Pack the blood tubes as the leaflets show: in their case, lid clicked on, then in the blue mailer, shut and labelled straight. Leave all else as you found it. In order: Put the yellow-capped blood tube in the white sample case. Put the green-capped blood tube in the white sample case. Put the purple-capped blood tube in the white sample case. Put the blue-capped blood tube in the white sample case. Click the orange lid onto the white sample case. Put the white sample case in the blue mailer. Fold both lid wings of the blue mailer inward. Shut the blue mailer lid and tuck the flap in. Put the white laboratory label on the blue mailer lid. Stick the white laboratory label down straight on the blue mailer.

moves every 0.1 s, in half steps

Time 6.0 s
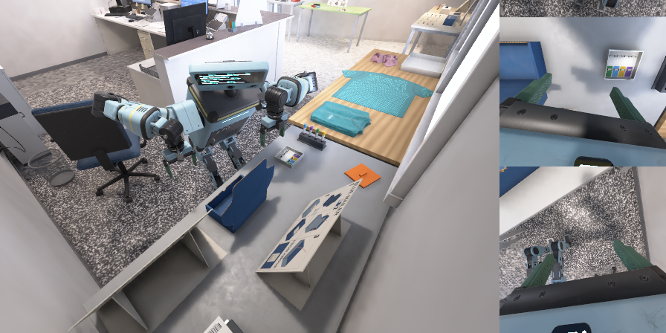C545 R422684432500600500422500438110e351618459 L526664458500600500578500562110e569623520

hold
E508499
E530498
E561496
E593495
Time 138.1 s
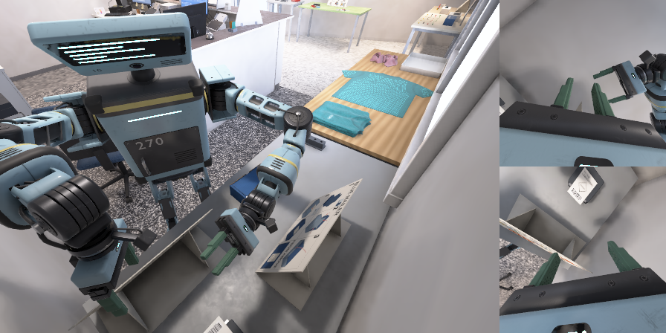C545 R436621289506599484520483403090e368574338 L477630298449491415449423539035e538612410

L509578467553480532500
L502578473550482527500
L502584475550482522500
L500596479551478518500
L503602484552474515500e444436440
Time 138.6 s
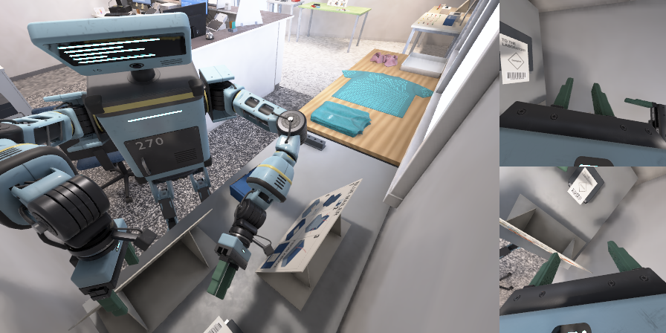C545 R436621289506599484520483403090e368574338 L478653291464523410469406488035e531608402

L504614489553468513500e427440432
L506618494549464512500e416460433
L507610498539464510500e429492448
L506582500527468509500e450512465
L501550504516482503500e475514481
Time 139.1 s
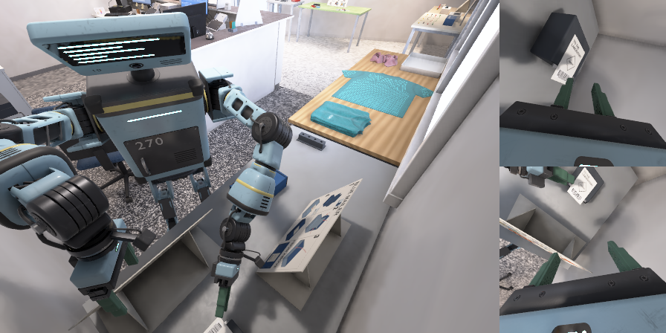C545 R436621289506599484520483403090e368574337 L479679289484553416488415449035e514603387

Le491502495
L500498500
hold
L497508503500498506500
L492514504496492520500e528548517
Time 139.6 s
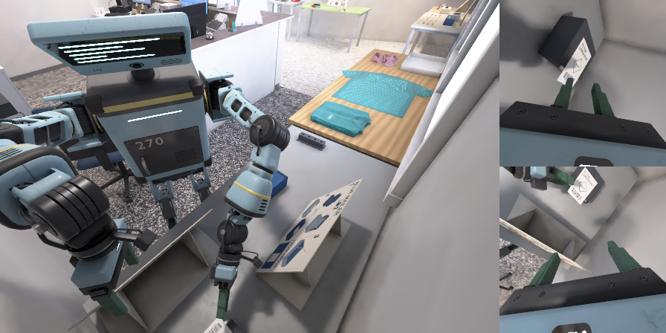C545 R436621289506599484520483403090e368574338 L479683289487556418493417445035e514604387

L491524508492486531500e541580530
L494528511491484535500
L493526510491484535500
L491526510491484535500
L491528510491486533500
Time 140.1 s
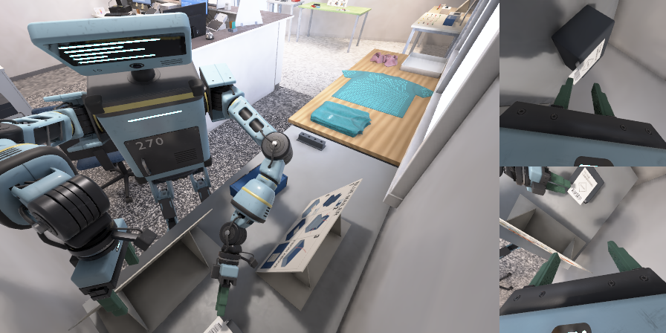C545 R436621289506599484520483403090e368574338 L477690292484546413523416451035e521627395

L495524503493488529500
L497520495493492521500
L496516486497496510500
L493512481
L493508477
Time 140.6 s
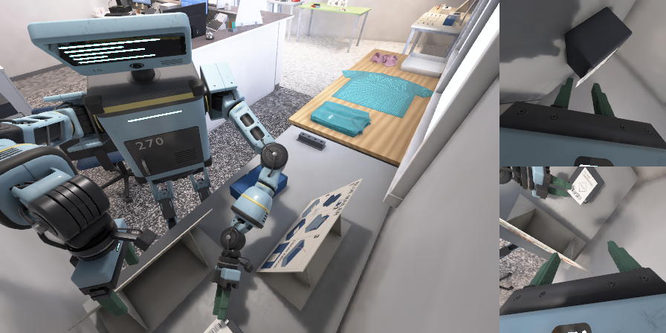C545 R436621289506599484520483403090e368574338 L475696290483539410543420457035e519639399

L497506478500500500494
L504488482
L507474490500500500470
L506482496
L503496499
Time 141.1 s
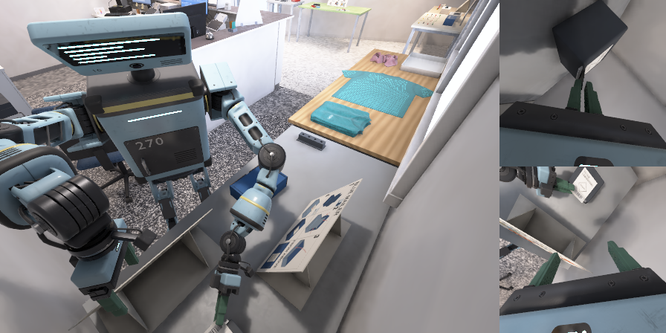C545 R436621289506599484520483403090e368574338 L476693286483539410543420458002e517637396

hold
hold
hold
hold
hold
L501488498
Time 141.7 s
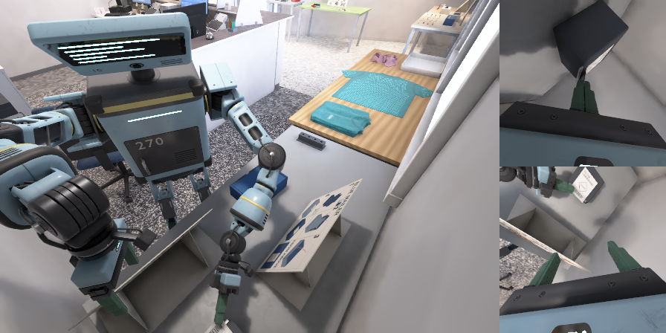C545 R436621289506599484520483403090e368574338 L476693286483539410543420457000e517637396

L501474498498500499500
L500466500495500496500
L497462503494500494500e511474497
L499452504490500491500e515470499
L499446504485500487500e516476503
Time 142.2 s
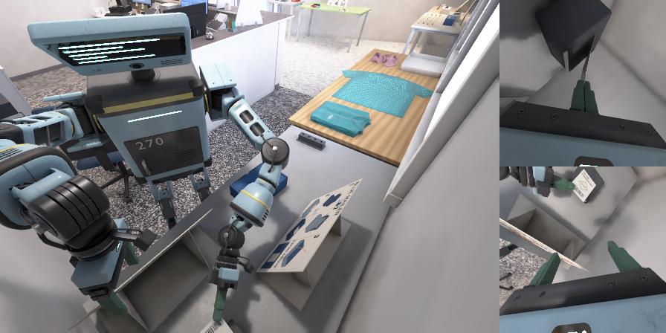C545 R436621289506599484520483403090e368574337 L476683286485535408539416462000e520631396

L498448508486500485500e515478505
L498448512487504487500
L499460535492518493500
L503474564495534496500
L509470591496542499500
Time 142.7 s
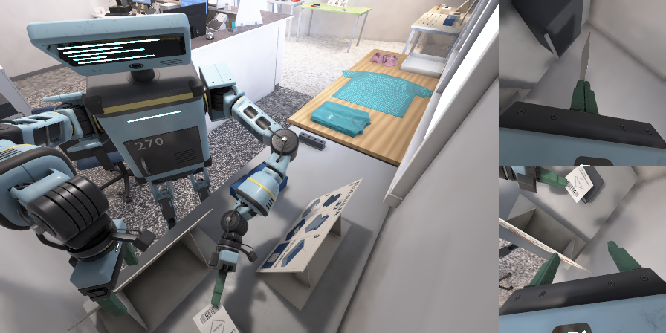C545 R436621289506599484520483403090e368574337 L475672294475528407526410466000e530626403

L511464611496540499500
L515456616498518499500
L520454616501492503500e554444580
L524458615501472503500
L528470616504462501500
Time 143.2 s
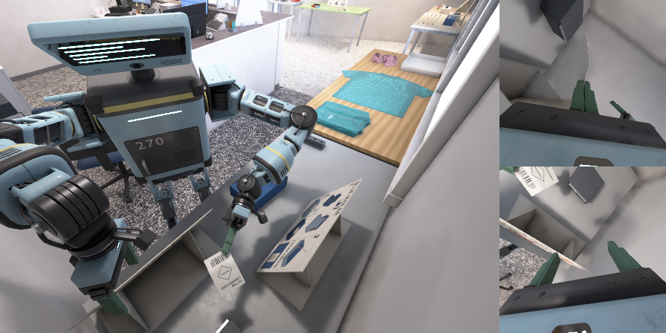C545 R436621289506599484520483403090e368574338 L480661322467526410523409465000e547617427

L526480609504466501500
L521486591502476501500e518494556
L513494552502488501500
L503498516
hold
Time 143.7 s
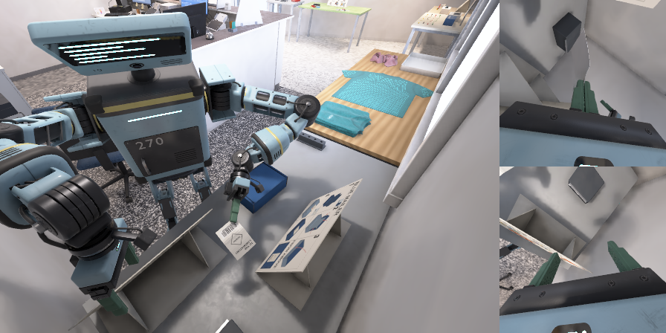C545 R436621289506599484520483403090e368574338 L485657345487528405531410469000e551615439

hold
hold
B498503504
B494508510
B490515516
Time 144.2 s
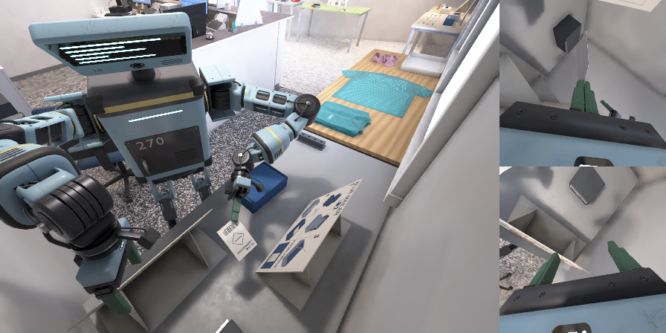C545 R439621290507599484521483404090e371574338 L487657346488528405531410469000e552615442

B486520522
B483524528
B480528533
B478531537
B476533539
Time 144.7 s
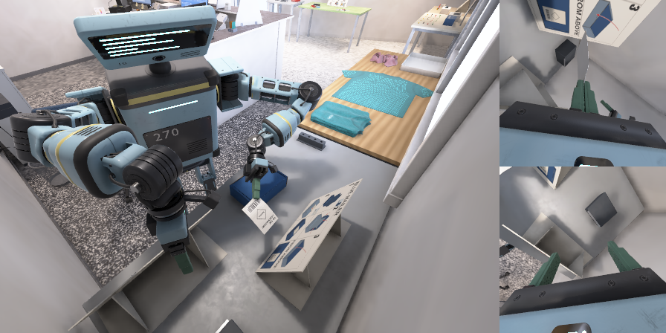C545 R465621309508599485532483407090e392574349 L506657371499528404535410473000e560615473

B475534540
B475534540
B476532538
B478530536
B481527533
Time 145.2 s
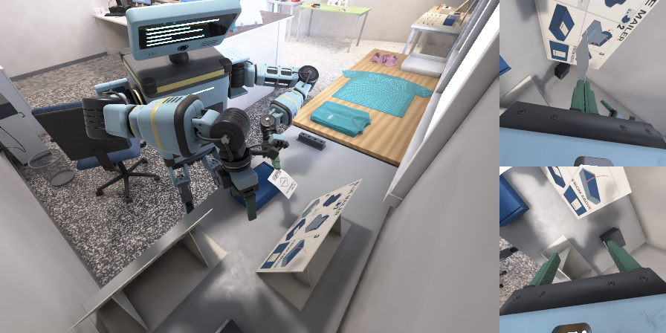C545 R493621336510599486544483412090e417574367 L526657403512528405538410478000e565615514

B484524528
B487519522
B490514516
B494508510
hold
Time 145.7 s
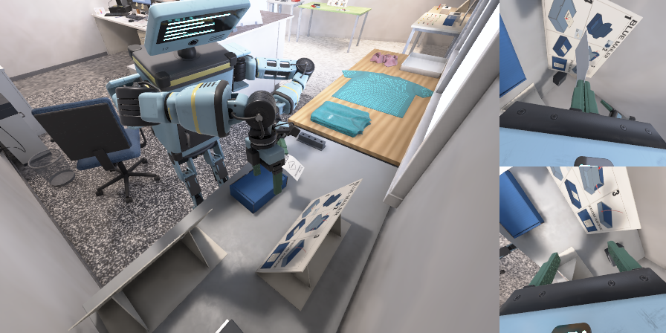C545 R510621356511599487552483416090e429574378 L536657425521528406540410482000e565615536

hold
R501526524501504498500 L487508500500502500500
R503550561503510500460 L474516507500506500500
R507564585507522498460 L465522513500508500500
R511568593511536496460e510506503 L459526514500512500500
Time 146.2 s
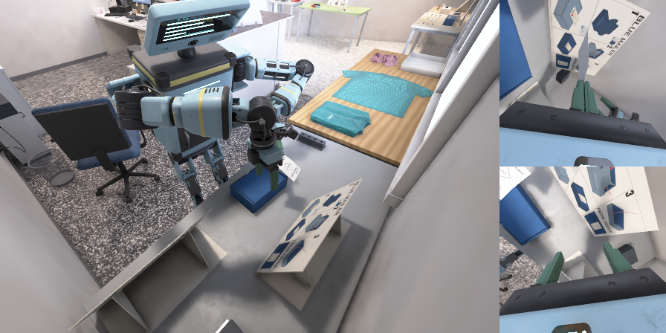C545 R510630367511599488544485412067e428576376 L531660426517528406539410480000e565617535

R511578593512550497463 L453530511498516499500
R511580590512558497500 L450530512498518499500
R511582590512562497500 L449530513498520499500
R508580590511566499500e538516522 L448530515500520497500e495516496
R504580589510568500500e542512528 L448532515500520497500e498516493
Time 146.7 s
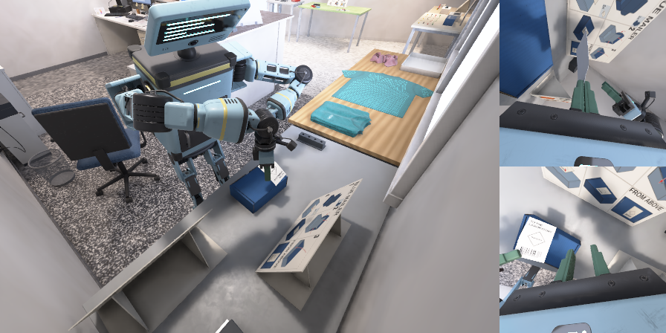C545 R513653392508599494490494401030e437580381 L517668430501528404534409475000e564623535

R499580588510566500500e542514531 L449530513498518499500e497522495
R494582589507564501500e544518532 L452532513500516500500e494526495
R492572585504562501500e543514536 L457524512498514499500e492522494
R491566569506554502500e537518531 L463524512498510499500e495520491
R492552549504542501500 L470520509499506502500
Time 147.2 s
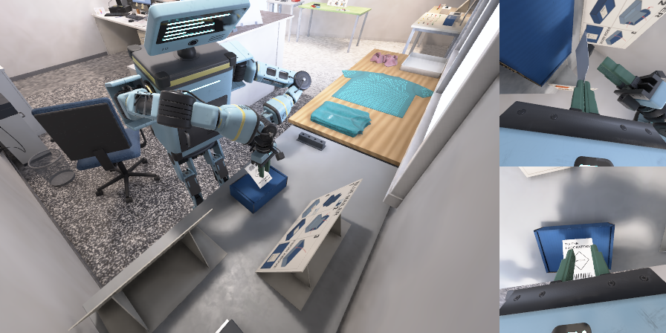C545 R512674414504600496437499423030e448584390 L504676433488526404529409471000e562629533

R496528525503524500500 L483510505
L494504501500502500500
R500500500
hold
hold
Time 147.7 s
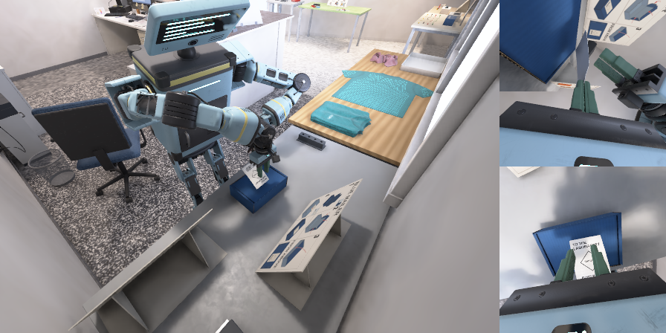C545 R512678417503600497429500430030e450585391 L502678434486526404529409471000e562631533

hold
R500498500 L502498501
hold
R502498501
hold
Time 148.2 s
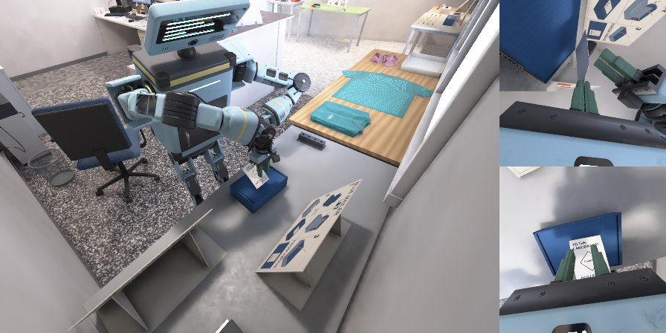C545 R512677417503600497429500430030e450585391 L502677434486526404529409471000e562631533

hold
hold
R499512494 L510516487
R499524492 L519532479
R501530488500502500500 L514534483
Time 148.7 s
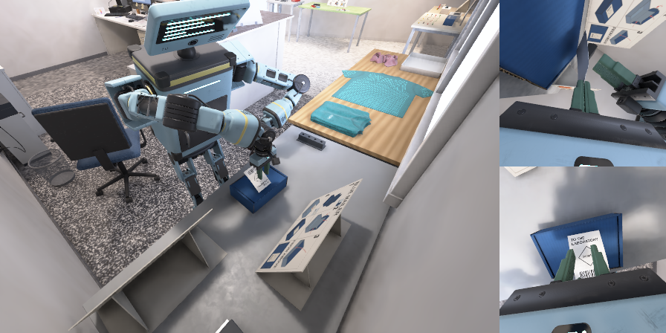C545 R512681416503600497429500430030e450587391 L505682431486526404529409471000e562632532

R501528488 L505530494
R499530492 L496530505
R499530494 L491528508e495516493
R500534497 L491530508
R500536497 L494530508
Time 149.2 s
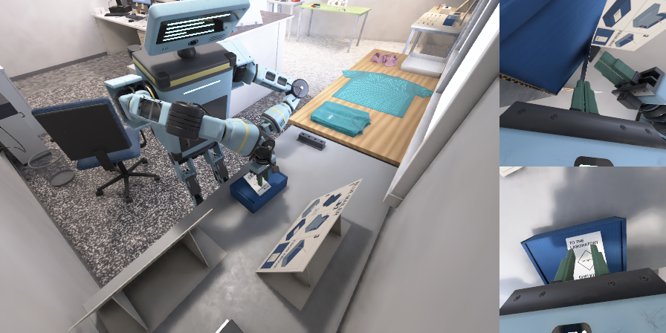C545 R512689414503600497428500430030e452593390 L503690433486526404529409471000e560637531

R501536498 L493528509
R500534500e502532497 L491526508
R500530500e501530496 L493516505
R500524500e503522500 L499506502
R500520500
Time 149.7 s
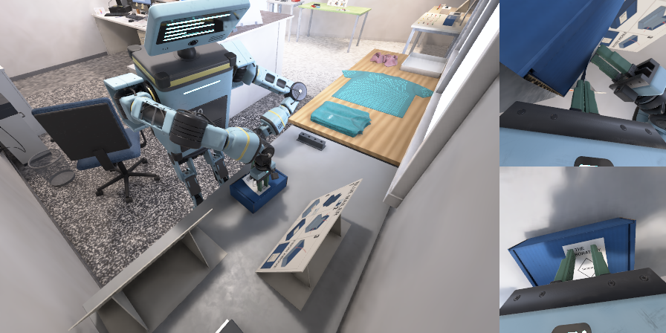C545 R512698414503600497428500430030e453600390 L502695434486526404529409471000e559641531

R500518500
hold
hold
R500510500
hold
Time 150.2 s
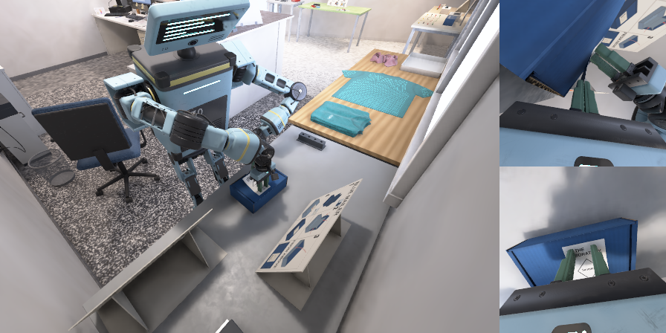C545 R512698414503600497428500430030e453601390 L502695434486526404529409471000e558641531

L500498500500500500514
R500510500498502499500 L500496500
L499494502
L499494504
L500496510
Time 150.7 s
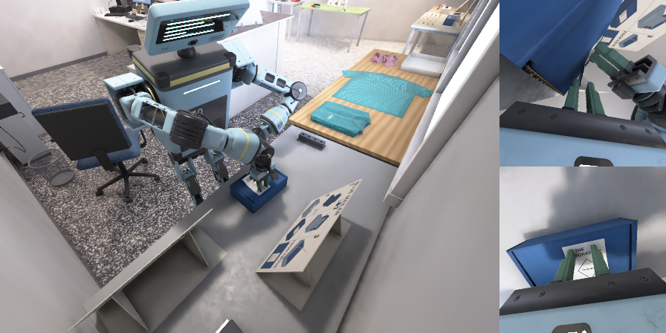C545 R512698414503600496428500431030e453601390 L502694434486526405529409471014e559640531

L496496518
R500508500 L492496527
R499500502 L489496537
R496490505 L485494544e498496529
R485488516 L482492552e497492533
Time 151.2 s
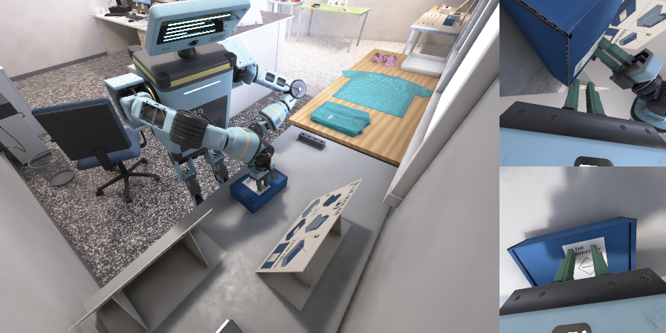C545 R511697415504600496428500431030e453600390 L499693444486526405529409471014e558640538

R475496526 L480490558
R480510520 L476492563e484500559
R491518508e498518496 L480492558e484502559
R499504502e493518489 L488494534
R498490503e491504488 L497498510500500500500
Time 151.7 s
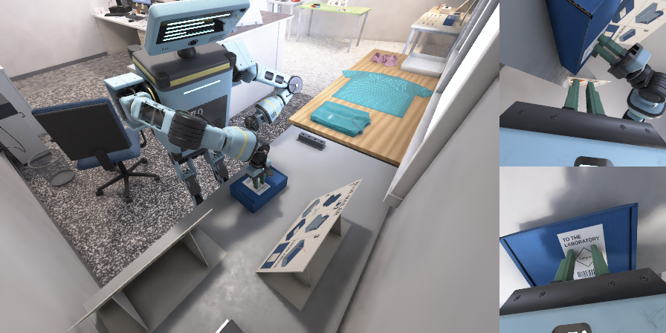C545 R508698419504600496428500431030e452601389 L494690458486526405528409471014e556639551

R486488514 L500500500
R475498526
R482510519
R493518509
R498504503
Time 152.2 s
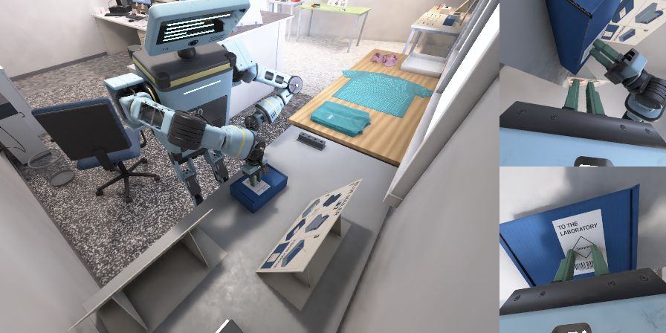C545 R504699423504600496428500431030e452600389 L494690458486526405528409471014e556639551

R496488505
R486488514
R476498524
R480512520
R493518509e505506507
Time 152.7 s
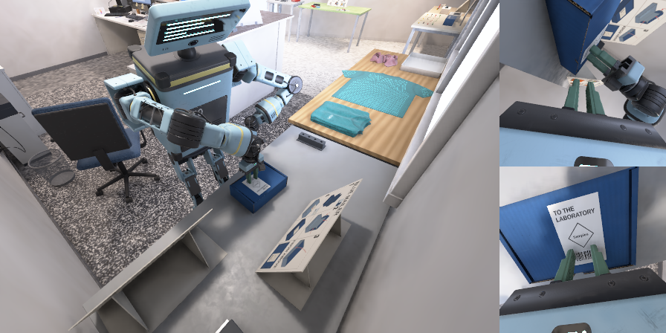C545 R500699427503600496428500431030e451599389 L494690458486526405528409471014e556639551

R498504503e502498504
R498488503e497488500
R486488514e497486500
R475496526e500490503
R480512520e505502504
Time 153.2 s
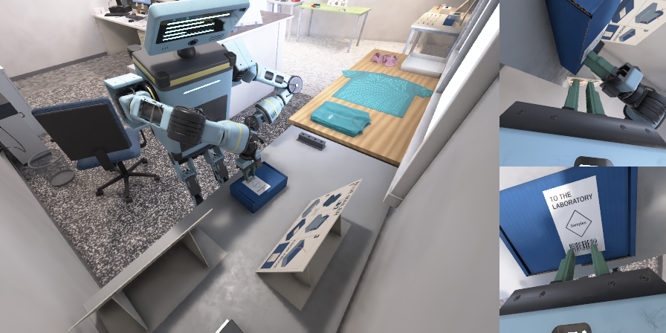C545 R496698430504600496428500431030e452597390 L494691458486526405529409471014e555639551

R492522507e505510504
R499516502
hold
hold
hold
R500492500 L514496511
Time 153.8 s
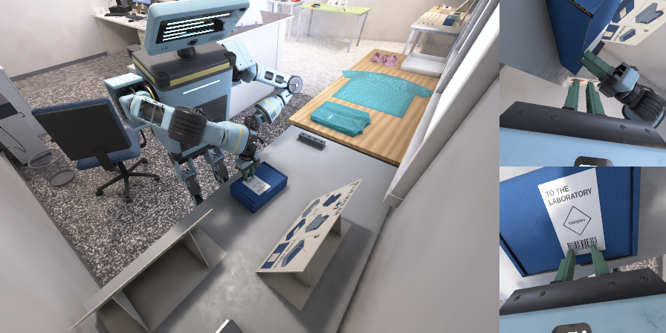C545 R496699431503600496428499431030e452598390 L494691458486526405529409471014e555639551

R500472500 L526492523500500500540
R502446501501500498500 L528490529498500499540
R498430499501500498540 L528490529498500499540
R492422494500500500540e477444490 L529490528500500500540
R487418487499500502540e471440488 L529492528500500500540
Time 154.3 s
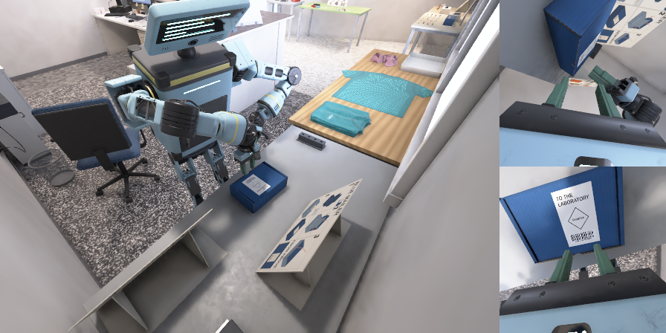C545 R495684430504600496428500431048e448588388 L502688465487526404528409471058e554630562

R482414484499500502540e461444482 L529492528500500500540
R477412477500500500540e450444479 L527490527500500500537
R474410475502500501533e446446478 L527492527
R475420477e449456480 L526494525
R486452486 L518496516
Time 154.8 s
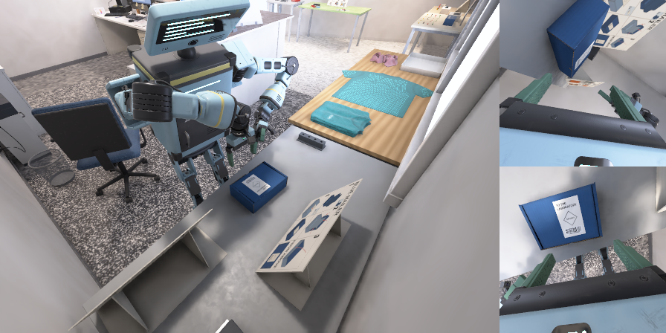C545 R489662426504600496428500431110e435573382 L509686472487527405528409470110e551621572

R497482495
L500502500
hold
hold
hold
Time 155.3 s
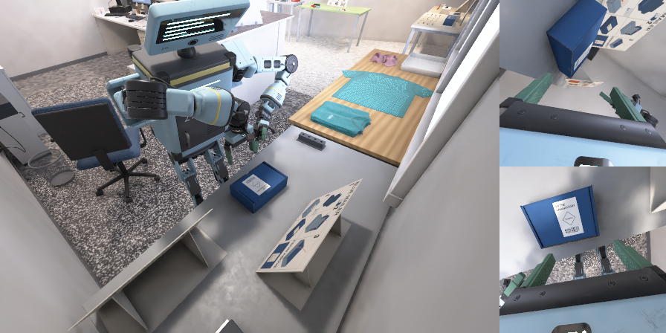C545 R488658424503600497428500431110e433572382 L510686473487527405528409471110e550620573

hold
hold
hold
hold
hold
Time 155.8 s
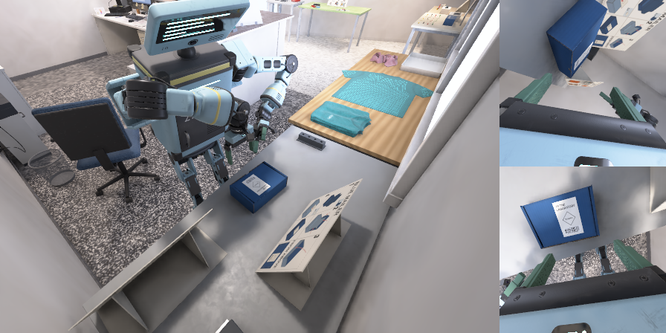C545 R488658424503600496428500431110e433572382 L510686473487527405528409471110e550620573

hold
hold
hold
hold
hold
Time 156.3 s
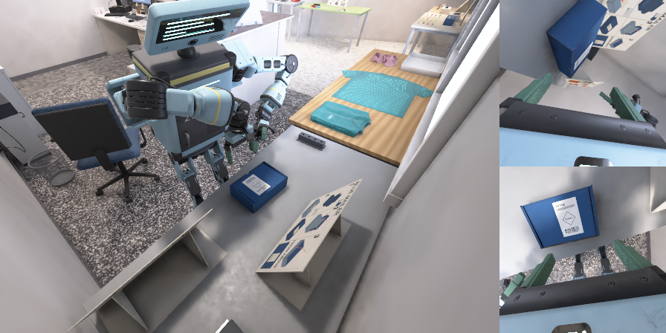C545 R488658425503600496428500431110e433572382 L510686473487527405528409471110e550620573

done
